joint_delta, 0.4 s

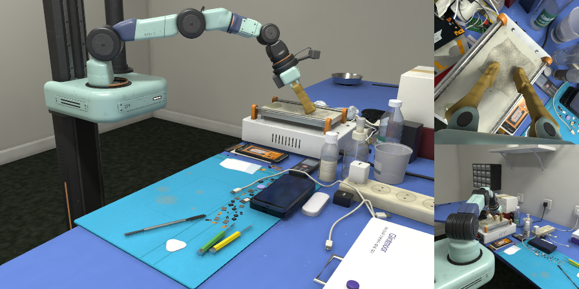R joints -42 69 37 -12 42 22, 477 336 123, 48 25 -84, 45 -89 0, 29. Torso joints 688. Camera 893 -691 407, -54 77 -35, 82 58 2

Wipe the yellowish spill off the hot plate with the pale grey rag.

R469485487530621517500
